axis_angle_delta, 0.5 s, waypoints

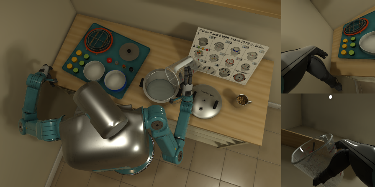R 312 -430 298, 98 3 17, -17 -13 98, 96, tips 17 -15 122, 21 104 124, 4 102 125. L 418 350 202, 0 1 -100, -99 -17 0, 96, tips 15 12 123, 21 -106 124, 4 -106 125. Base. Camera -137 -198 1395, 30 1 -95, -11 -99 -5

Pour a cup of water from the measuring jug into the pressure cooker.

right position: 0.1 -0.2 -0.4; rotation: 0.87 0.50 0.00 2.1; gripper: 8.8; thumb: -0.1 4.2 0.4; index: 0.0 -3.3 0.2; middle: 0.1 -2.6 -0.2
left position: 0.0 0.0 0.0
base: 0.0 0.0 0.0
